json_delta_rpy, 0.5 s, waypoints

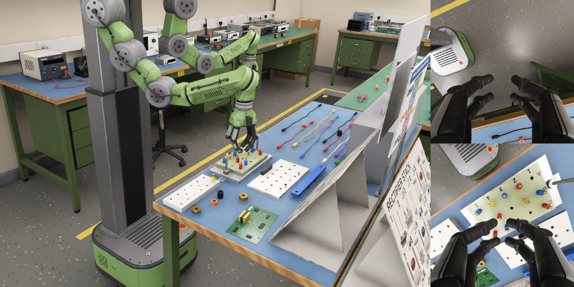R 549 -9 899, 1 1 -100, 50 86 1, 14, tips 19 -15 145, 18 15 145, -18 12 145, -18 -12 145. L 220 580 921, 0 0 -100, 36 93 0, 30, tips 18 23 146, 18 -23 147, -18 -23 147, -18 23 147. Base. Camera 1146 -1034 1472, -52 74 -43, 81 58 3

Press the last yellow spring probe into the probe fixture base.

{"right": {"position": {"x": -1.9, "y": -120.6, "z": 36.8}, "rotation": {"roll": -0.4, "pitch": 0.4, "yaw": 0.0}, "grip": 0.14, "thumb": {"thumb_x": 0.0, "thumb_y": -1.5, "thumb_z": 0.8}, "index": {"index_x": 0.0, "index_y": 1.4, "index_z": 0.9}, "middle": {"middle_x": 0.0, "middle_y": 4.3, "middle_z": 1.2}, "ring": {"ring_x": 0.0, "ring_y": -4.3, "ring_z": 1.2}}, "left": {"position": {"x": 0.3, "y": 0.2, "z": -0.2}, "thumb": {"thumb_x": 0.0, "thumb_y": 0.1, "thumb_z": 0.8}, "index": {"index_x": 0.0, "index_y": -0.2, "index_z": 0.2}, "middle": {"middle_x": 0.0, "middle_y": -0.2, "middle_z": 0.2}, "ring": {"ring_x": 0.0, "ring_y": 0.5, "ring_z": 0.2}}, "base": {"forward": 0.0, "left": 0.1, "turn_left": 0.0}}
